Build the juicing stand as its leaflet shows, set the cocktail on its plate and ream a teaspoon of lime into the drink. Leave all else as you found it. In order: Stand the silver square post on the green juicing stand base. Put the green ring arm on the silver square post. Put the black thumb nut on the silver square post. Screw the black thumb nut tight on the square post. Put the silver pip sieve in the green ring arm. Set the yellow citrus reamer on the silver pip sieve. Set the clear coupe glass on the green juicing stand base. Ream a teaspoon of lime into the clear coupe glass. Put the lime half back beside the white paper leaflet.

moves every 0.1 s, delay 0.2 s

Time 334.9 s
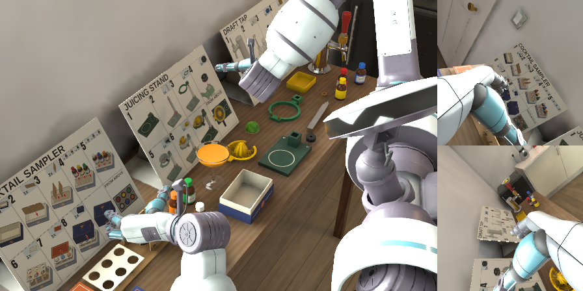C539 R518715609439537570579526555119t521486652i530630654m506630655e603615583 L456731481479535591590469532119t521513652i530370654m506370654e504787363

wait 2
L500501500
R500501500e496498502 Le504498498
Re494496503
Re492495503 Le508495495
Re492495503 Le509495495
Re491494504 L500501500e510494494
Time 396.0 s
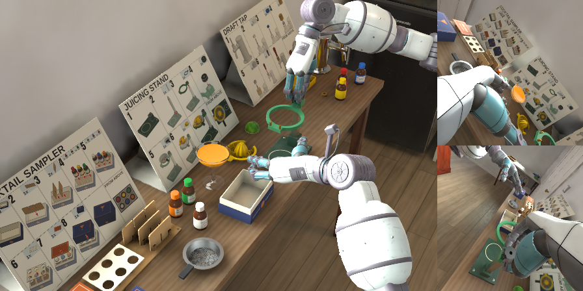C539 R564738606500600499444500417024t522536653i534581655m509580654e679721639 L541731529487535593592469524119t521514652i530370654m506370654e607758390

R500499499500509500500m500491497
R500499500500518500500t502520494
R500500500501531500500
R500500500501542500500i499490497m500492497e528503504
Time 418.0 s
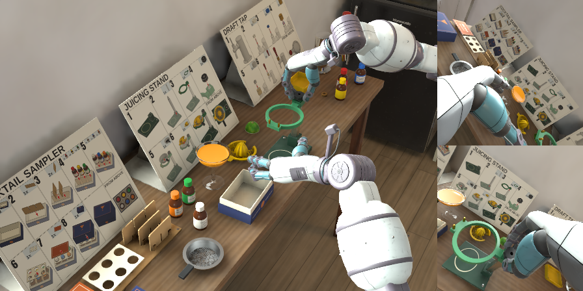C539 R564738606499600499420500560024t521535653i534578654m509580655e682730635 L541731529487535593592469524119t521513652i530370654m506370654e607758390

R501501500501488499500t501500500i500501500m500501500
R502501501500470499500t501500500i500501500
R501501501500457499500t500498500i500503500m500503500
R500500501499451500500t499494500i500508500m500507500
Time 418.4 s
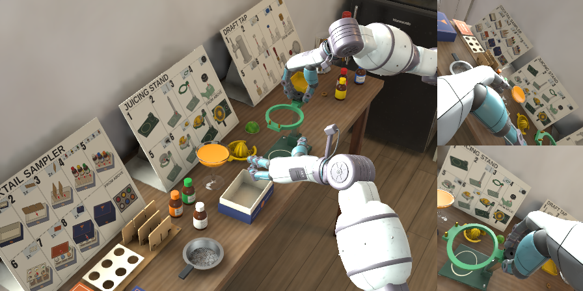C539 R564738606500600500414500550027t522533653i534580654m509582655e683729636 L541731529488535593592469524119t521513652i530370654m506370654e607758390

R500500501498450500500t499493500i500509500
R500500501498451500500t500497500i500506500m500503500
R500499501498452501500t500504500i500499501m500497500
R499499501497452500500t500508500i500493500m500493500
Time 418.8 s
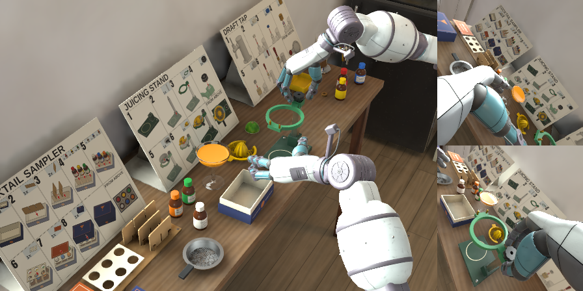C539 R564738606501600501400501491040t521527653i534588654m509588655e691723640 L541731529488535593592469524119t521513652i530370654m506370654e607758390

R500499501498453500500i500490500
R499499500498461500500t500505500i500494500m500494500
R499499500498471500500t500504500i500495500m500499500
R500499499499483499500t500506498i499498499m500496498
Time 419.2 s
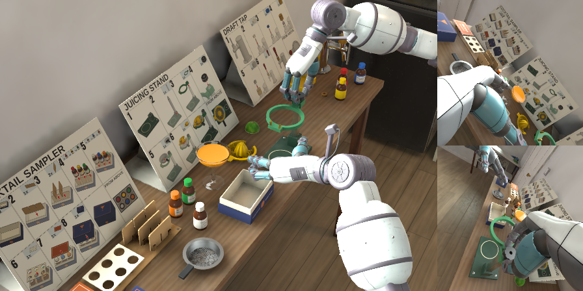C539 R564738606500600500428500431027t521534653i534581655m509582655e686720641 L541731529487535593592469524119t521514652i530370654m506370654e607758390

Rt500514496i499494498m499493497
R500500500t501519494i499493497m499490496
Rt500514496i499495498m499493497
Rt500515496i499494498m500492497
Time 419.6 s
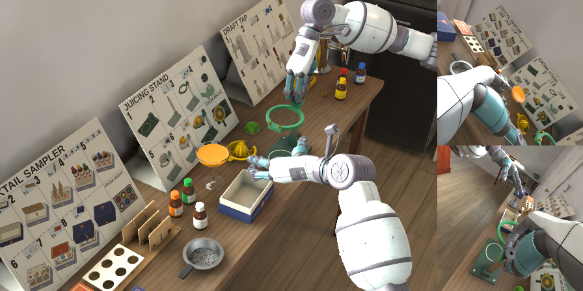C539 R564738606500600499444500417024t522535653i534579654m509581654e680720639 L541731529488535593592469524119t521513652i530370654m506370654e607758390

hold
hold
R500498499
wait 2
R500499500500507500500
R500499499500517500500
R500499499500530500500
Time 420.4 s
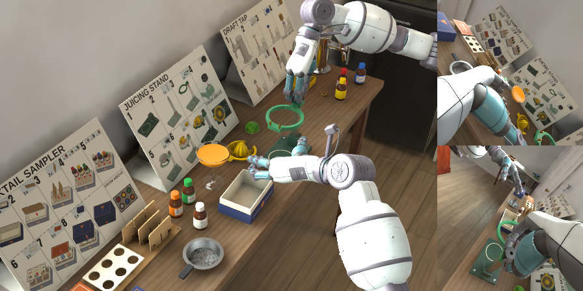C539 R564738606501600499443500418024t522536653i533579654m509581654e679720639 L541731529488535593592469524119t521514652i530370654m506370654e607758390

R501499500501541500500t500517495m499491497
R501500499501546501500t501519495i499493499m499489497e524508501
R500500499501547501500t503522494i499492498m499486495
R500500500501549501500t505521494m499484494e504513494
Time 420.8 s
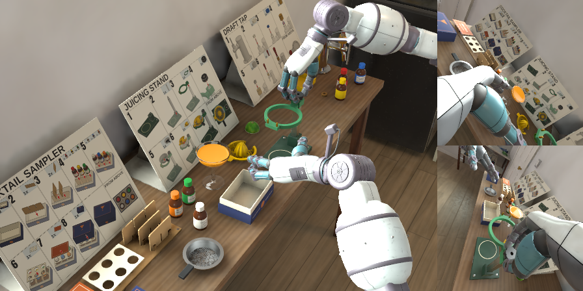C539 R564738606501600500411501454024t519536653i533578654m509583655e687720641 L541731529488535593592469524119t521513652i530370654m506370654e607758390

R500500500502550500500t506519494m499486494
R500500499502550500500t504518495i499493498m499487495
R500500500502549500500t503515496i499495498m499490496
R500499500502541500500t501507499i499498500m500496499
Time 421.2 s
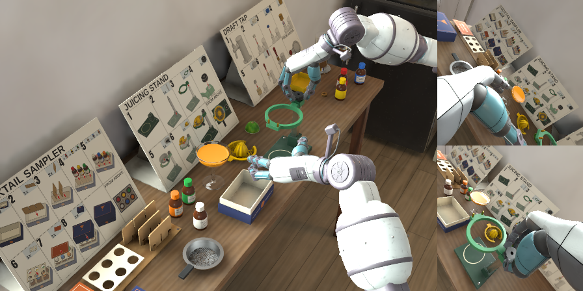C539 R564738606501600499402501522023t520536653i534578654m509581655e690725639 L541731529488535593592469524119t521513652i530370654m506370654e607758390

R500499499502529500500t499500500i499500500m500501500
R500499499502510499500t499500500i500501500
R500500500502492499500t500500499m500501500
R501500501501473499500t501500500i500501500
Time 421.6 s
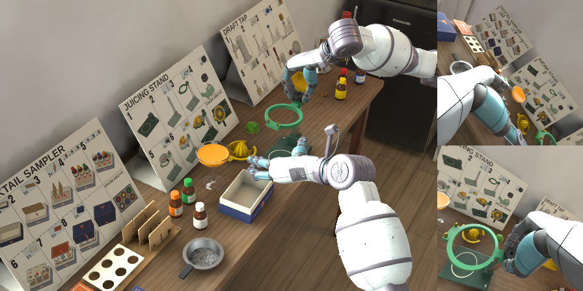C539 R563738606499600499426500567026t519535653i533579654m509583656e680731633 L541731529487535593592469524119t521514652i530370654m506370654e607758390

R501501501500459499500t500498500i500502500m500502500
R502500502499452500500t500494500i500507500m500506499
R501500501498450500500t500493500i500507500
R500500501498451500500t501495500i500506500m500503499
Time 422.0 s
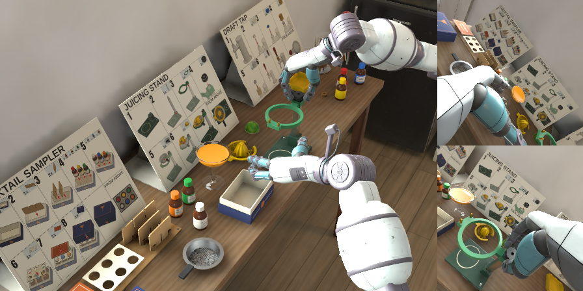C539 R564738606501600501405501530029t520533653i534581654m509584656e685728637 L541731529488535593592469524119t521513652i530370654m506370654e607758390

R499500501498452500500t501502500i500501500m500499500
R499500501498452500500t501507500i500495500m500494500
R500500501498452500500t501510500i500491500m500491500
R500499500498459500500t500505500i500490500m500495500
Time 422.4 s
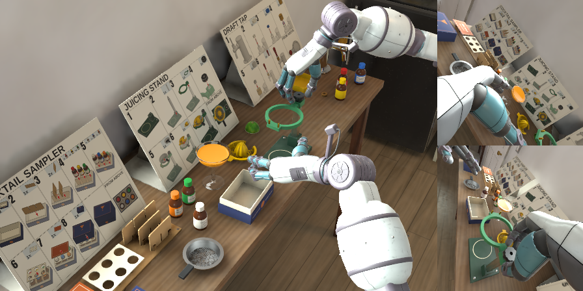C539 R564738606500600501408501461038t521529653i534587654m509588655e690722641 L541731529487535593592469524119t521513652i530370654m506370654e607758390

R500499500498469500500t500499500i500496500m500495500
R500500499499486499500t500503499i500499500m500497499
R500500499499504499500t500513497i499497499m500494498
R501500500500522499500t501522494i499492497m499492496
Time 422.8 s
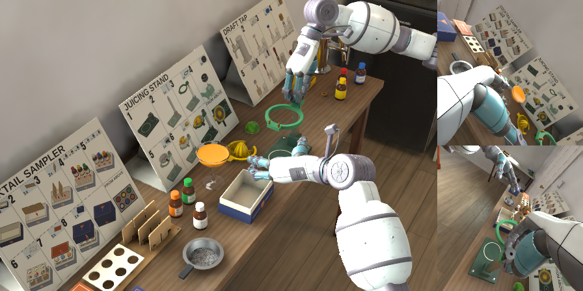C539 R564738606499600500440499420026t522533653i534579655m509581655e682721640 L541731529487535593592469524119t521514652i530370654m506370654e607758390

R501501501500537500500t500513497i499496499m500495498
R500501499501545500500t501515496i499495498m500493497e526503504
R500500499501547500500t502516495m500491497e518511498
R500501499501548501500t503519494i499493497m499489496
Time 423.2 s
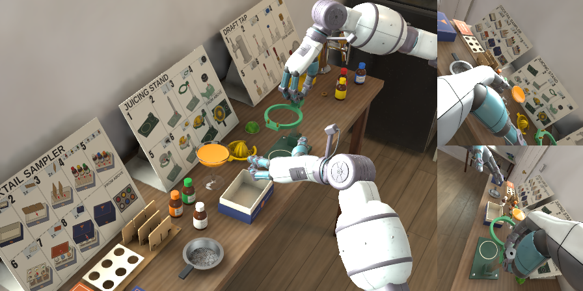C539 R564738606501600500411501455024t521536653i534578654m509582654e689721641 L541731529488535593592469524119t521513652i530370654m506370654e607758390

R499501499501549501500t503521494i499492498e499515492
R500500499501550501500
R500500499502550500500
R499500500502545500500t503512497i499496499m500493498
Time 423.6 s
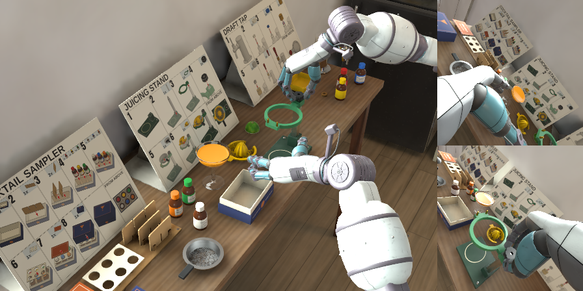C539 R564738606500600499401501515023t520536653i534578654m509581654e690725639 L541731529488535593592469524119t521513652i530370654m506370654e607758390

R499500500502535500500t503501500i499501500m500499500
R500500500502519499500t504499500i500502500m500501500
R500500500501500499500t505499500
R501500501501487499500t504500500i500502500m500500499
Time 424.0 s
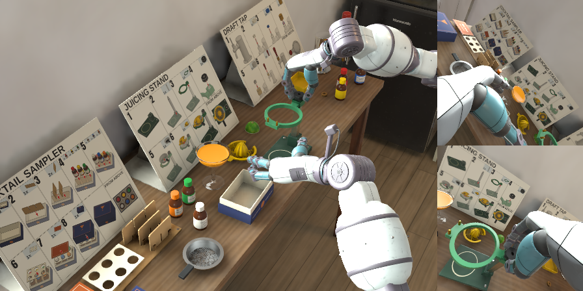C539 R564738606499600499424500565024t516535652i534577654m509583655e680732633 L541731529487535593592469524119t521513652i530370654m506370654e607758390

R501500502500483500500t502500500i500502500m500501500
R501500501500483500500t501497500i499506500m500504500
R500500500500483500500t501494500i499508500m500506500
R499500499499483500500i499508501m500503500
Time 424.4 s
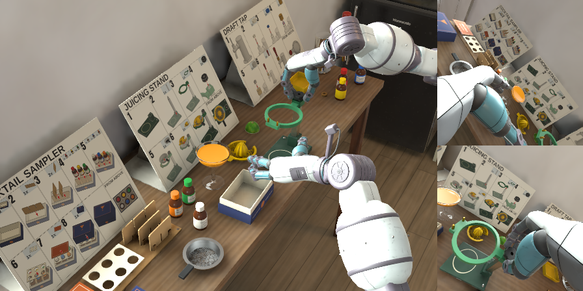C539 R564738606500600500415500552028t520533653i534580654m509584654e682731634 L541731529488535593592469524119t521514652i530370654m506370654e607758390

R500501500499483500500t501497501i500504501
R501501501499477500500
R501501501499465500500
R500499501499455500500
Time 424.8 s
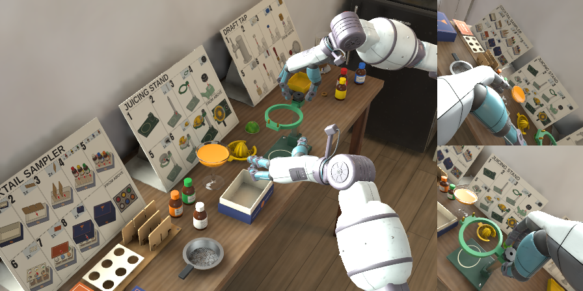C539 R564738606500600501403500524040t521528653i533588655m509588655e688727638 L541731529488535593592469524119t521513652i530370654m506370654e607758390

R500499501498452500500
R500499501498452500500t500505500i500497500m500497500
R499500500498453500500t500507500i500493500m500494500
R499499499498456500500t500507500i500490500m500491500
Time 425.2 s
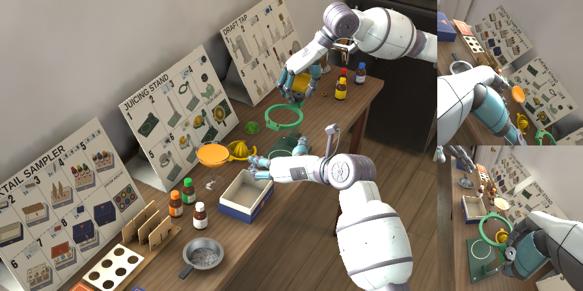C539 R564738606500600501406501467039t521528654i533588655m509588655e691723640 L541731529487535593592469524119t521514652i530370654m506370654e607758390

R499499499498465499500t500506500i500494500m500495500
R499499500499478499500t500500499i500495500m500498500
R500500500499497500500t499508498i500498499m500498499
R500500500500515500500t499516495i499494497m500495497
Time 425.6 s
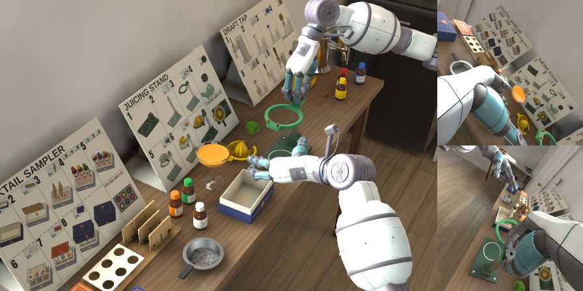C539 R564738606500600500438500422027t522533654i534580655m509581655e682721639 L541731529487535593592469524119t521514652i530370654m506370654e607758390

R501500500500532499500t501523494i499492497m500492497
R501500500501542500500t502522494i499491498m500491497
R500500499501546501500t505522494i499492498m499489496
R500500500501547501500m498486494e514506500
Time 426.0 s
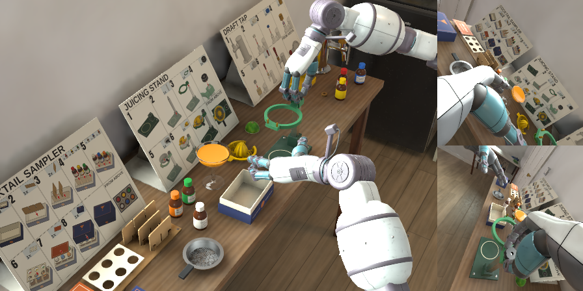C539 R564738606501600499418501442024t518536653i534578654m510583655e685721640 L541731529488535593592469524119t521513652i530370654m506370654e607758390

R499500501501548501500t510519495i498496499
R499500501501547500500t513517496i498498499
R499500501501537500500t514515496m500487495
R499500501501526500500t515515496
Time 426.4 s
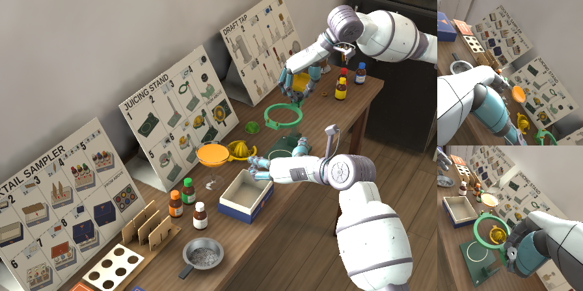C539 R564738606500600499400500506021t513538652i534575653m508584655e691723640 L541731529488535593592469524119t521513652i530370654m506370654e607758390

R500500501500500500500i499499499
R500500500t516516496i499500500
hold
hold
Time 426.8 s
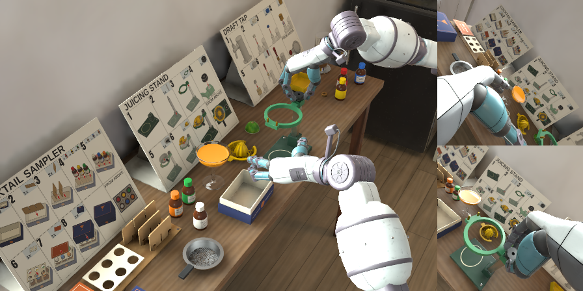C539 R564738606500600499403500525021t515537652i534575653m509583655e689726638 L541731529488535593592469524119t521513652i530370654m506370654e607758390

hold
Rt514517496i498497499
R500500500500500500500t515518495m499486495
hold
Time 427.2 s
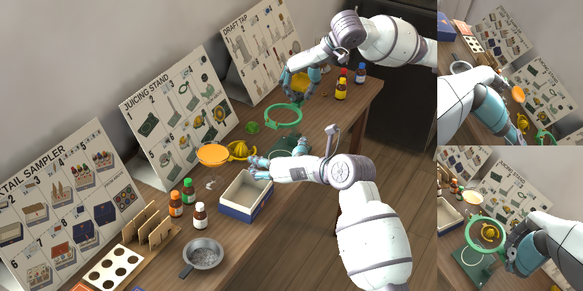C539 R564738605500600499403500524022t516537652i534575653m509583655e689725639 L541731529488535593592469524119t521513652i530370654m506370654e607758390

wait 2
Rt512517496m499488495
Rt506507499i499499500m500494498
Rt500499500i500501500m501500500
Rm500501500
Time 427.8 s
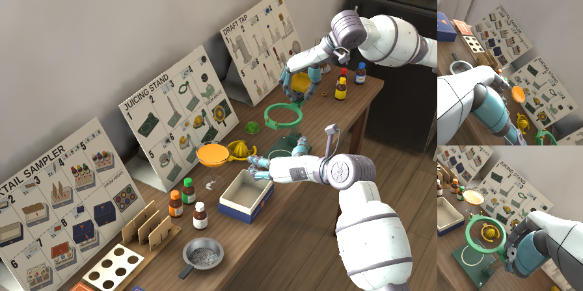C539 R564738605500600499403500524022t517537652i534575653m508583655e690725639 L541731529488535593592469524119t521513652i530370654m506370654e607758390

hold
Rt501500500i500501500m500501500
Rt501499500i500503500m500502500
Rt502494500i500508500m500505499
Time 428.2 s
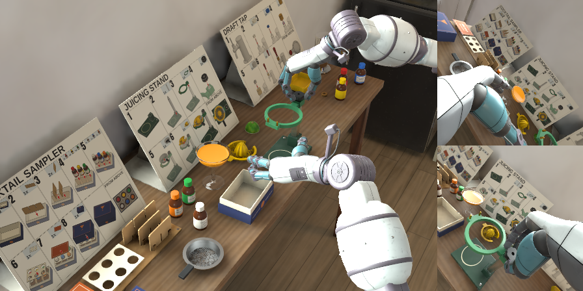C539 R564738605500600499403500524026t516535653i534577653m509585655e689725639 L541731529488535593592469524119t521513652i530370654m506370654e607758390

Rt504493500i500511501m500505499
Rt504495500i499510501m500503499
Ri499504501m500499500
R500500500
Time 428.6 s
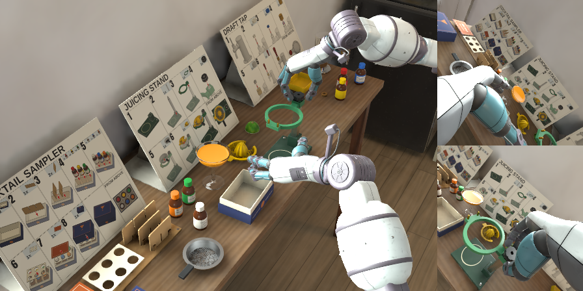C539 R564738606500600499403500524038t519529653i534586654m509590654e689725639 L541731529488535593592469524119t521514652i530370654m506370654e607758390

Ri500499500
Rt500500501m500499500
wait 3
Rt501500500
R500501500500501500500
hold
hold
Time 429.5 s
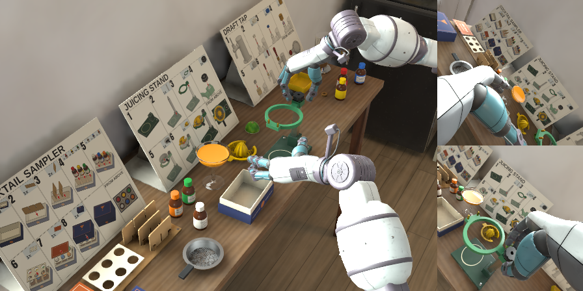C539 R564738606500600499403500524039t521528653i533588654m509588654e689725639 L541731529488535593592469524119t521514652i530370654m506370654e607758390

hold
R500489501
R500478501
R500472500
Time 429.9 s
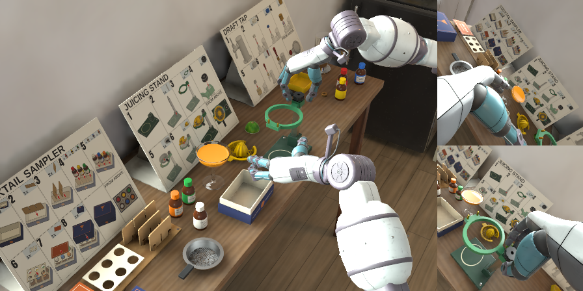C539 R564738606500600499403500525039t522528653i533588654m509588654e689726639 L541731529488535593592469524119t521513652i530370654m506370654e607758390

R500475500
R500484500
hold
hold
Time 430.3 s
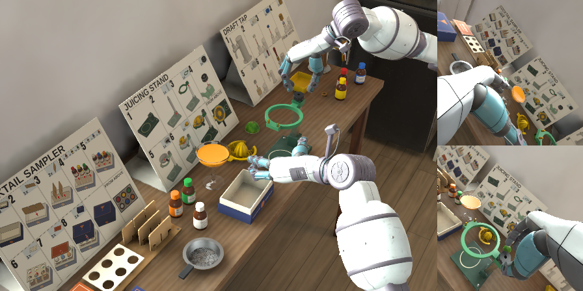C539 R564729606500600499403500525039t522528653i533588654m509588654e686722640 L541731529487535593592469524119t521513652i530370654m506370654e607758390

hold
hold
Rt499496501i499506502m500495498
Rt499483502i496517503m499480484
Rt500473501i494529501m499469462
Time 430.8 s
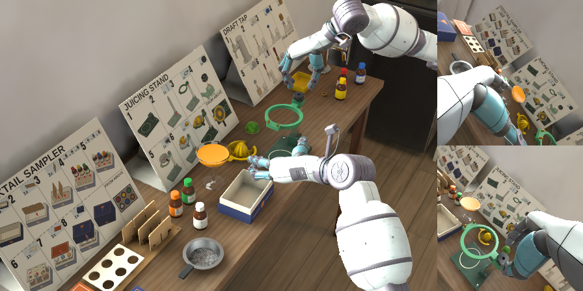C539 R564727606500600499403500525039t522528653i533588654m509588654e685722640 L541731529488535593592469524119t521513652i530370654m506370654e607758390

Rt501464498i493530498m500473452
Ri493524496m501488462
Rt500484497i494513497m501498477
Ri496506498m500500489
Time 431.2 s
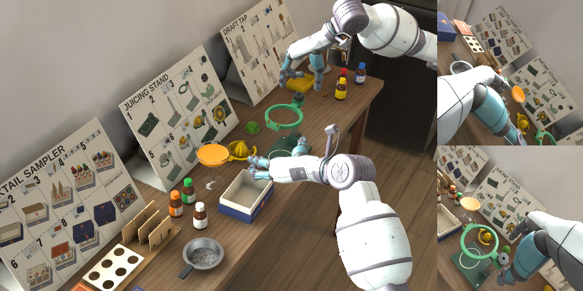C539 R564727606500600499403500525064t521502655i528616656m507557617e685722640 L541731529488535593592469524119t521513652i530370654m506370654e607758390

hold
R499500499t500503501i499498501 L500499499
R495497492500501502500t500507502i499494502m500500499 L498496495498501502500
R490495483499503505500t500510502i500490502 L495492489495501505500
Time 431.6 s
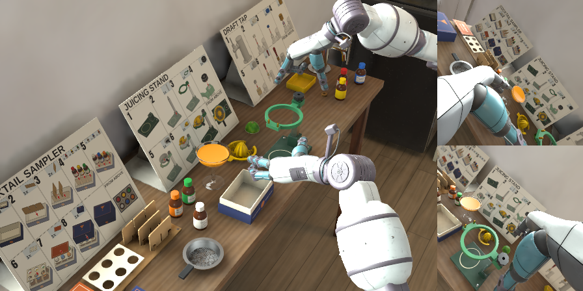C539 R564727606500600499403500525085t521486652i522629653m508554594e685722640 L541731529488535593592469524119t521513652i530370654m506370654e607758390

R484496472498504508500t500511501i500490501 L490491478491502508500
R479499464498505510500t500510500i500490500 L486492469488503510500e490471467
R475502456498506511500t500508499i500490499 L484494463486504511500e492466459
R472504453498507512500t500508499i500490499 L483495460486504512500e496465458
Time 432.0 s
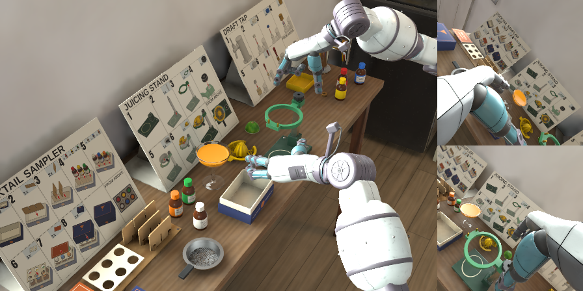C539 R559726597492600497405493530067t521498654i521617655m508554593e679727635 L538728522486543589595480525119t521514652i530370654m506370654e603751381

R472507452498506512500t500509500i500490500 L483497460486504512500e500465459
R472507452498505512500t500510500i500490500 L483497461486504512500
R472508453497505512500t500511500i500489500 L483497461485504513500
R472511453496504511500t500510500i500489500 L483500460485504513500
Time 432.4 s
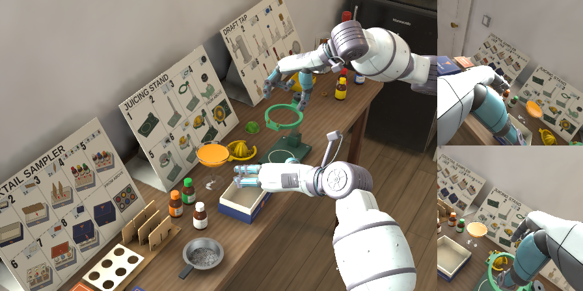C539 R548727580477597495409481538052t521507653i521606654m508554593e670735627 L531727508483556581598499522119t521514652i530370654m506370654e603740368

R472512453496503510500t500510500i500494500e478524466 L483499460486504512500e509464465
R472511453496503510500t500509500i500495500e479521465 L483499461486504512500e510463467
R472512453495502509500t500498500i500499500e480520463 L484500461485504512500e512464470
R472513454494502507500t500503499i501492499m500500499e481520462 L484501461485504513500e513466472
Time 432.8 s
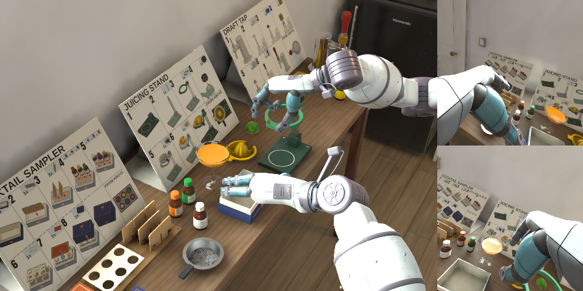C539 R534731558460591491417468545032t521521653i522593655m508554593e657748609 L523727488474570567596523512119t521514652i530370654m506370654e606721350

R472514454494501506500t500500499i500499500m501500500e481518462 L484501461486504513500
R471515454493501506500t500505500i500498500m500500501e482516461 L484502461486504512500
R471515455492500505500t500505500i500497500m500501500e483514462 L484501461486504512500
R471516456492500503500t501512499i502488498m500500496e484512462 L483502461486504512500
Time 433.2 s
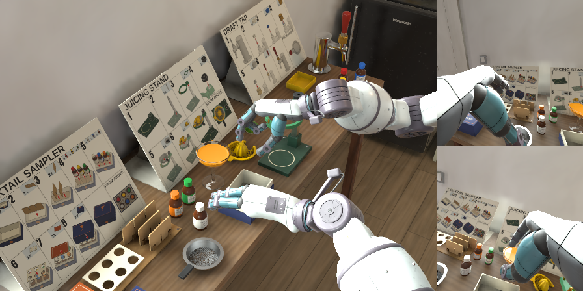C539 R523735541453587486421465550027t521524653i522589654m508554592e650754597 L516727474465576554591541501119t521514652i530370654m506370654e611710341

R472519456492499502500t500501500i500500501m500501500e484510462 L484502461486504512500
R471518456491499501500m500500501e482500473 L484501461486503513500
R472521458490499500500i499507501e480494481 L485502462486503512500
R471521459489499499500e482496477 L486502466487503511500
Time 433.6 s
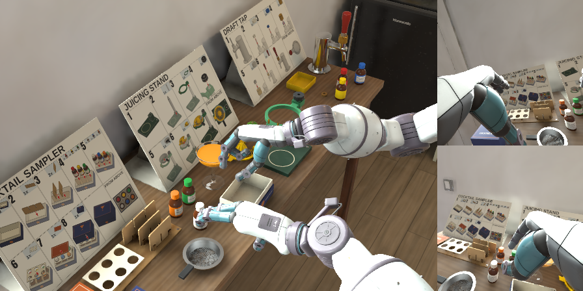C539 R510741521449582476422467553016t522532652i523583654m509555590e643759581 L509728457454579540582555486119t521514652i530370654m506370654e617697333

R472525460489498498500e485501469 L488501474490503508500
R472526460489498497500e487502465 L492499482493502506500
R474530462488498496500e488501466 L496499490
R475533464488499496500e490501468
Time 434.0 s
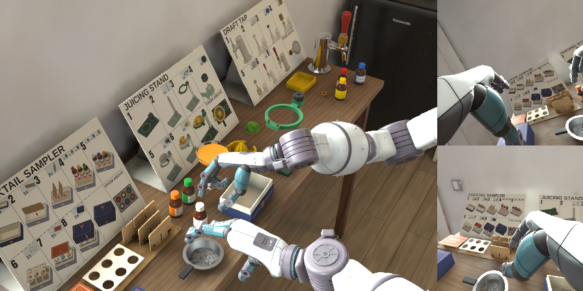C539 R497751500452578461420479556024t521527653i522589655m509555592e633757566 L502728441443577527571564470119t521514652i530370654m506370654e622687328

R478536471489499496500 L500500500500500500500
R482536477490499496500
R488532486491499496500
R494525492493499497500
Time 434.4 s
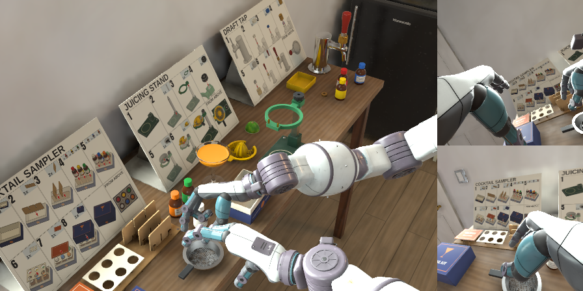C539 R488763486457574449418491556024t521527653i522590655m509555593e629757556 L502728439441577526570564469119t521514652i530370654m506370654e622686327

R498514498
hold
R500500501
R500501501
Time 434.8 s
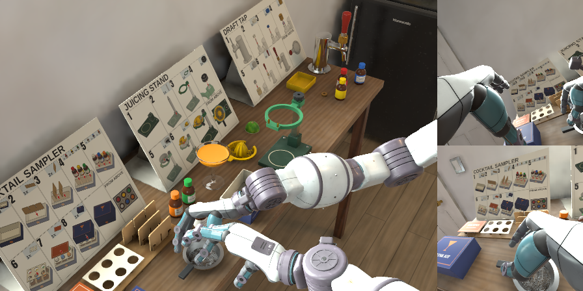C539 R485773481461571441417500556024t521527653i522590655m509555593e629758551 L502728439441577526570564469119t521514652i530370654m506370654e622686327

hold
hold
R501505496e497496506
R501511491e495494509
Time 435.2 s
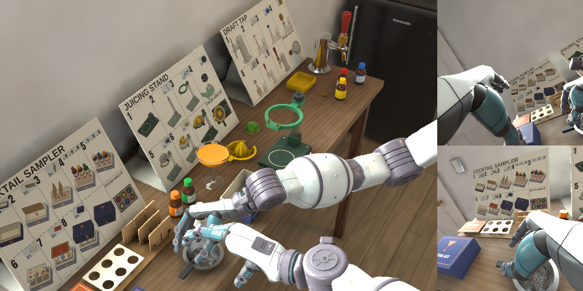C539 R485773481461571441417500556024t521527653i522590655m509555593e629758551 L502728439441577526570564469119t521514652i530370654m506370654e622686327

R498517489e495495503
R496521489e495495500
R495518491e493493502
R496513494500500501500e495494501
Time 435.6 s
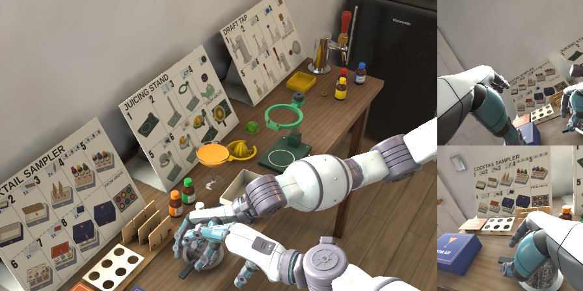C539 R485778478461571441417500556024t521527653i522590655m509555593e628756552 L502728439441577526570564469119t521514652i530370654m506370654e622686327

R498508498
hold
hold
hold
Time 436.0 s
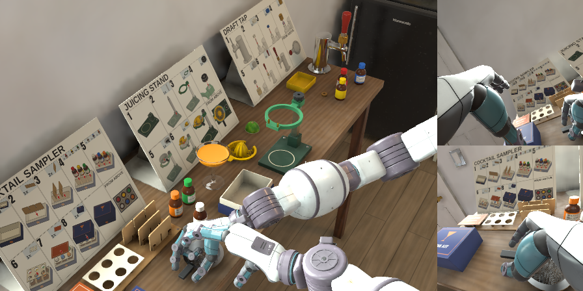C539 R483784475460571441417500556024t521527653i522590655m509555593e626754552 L502728439441577526570564469119t521514652i530370654m506370654e622686327

R500501499t500502500i500498500
R501501498500499499500t500505500i500495500
hold
Rt500504500i501495500
Rt500503500i501495500
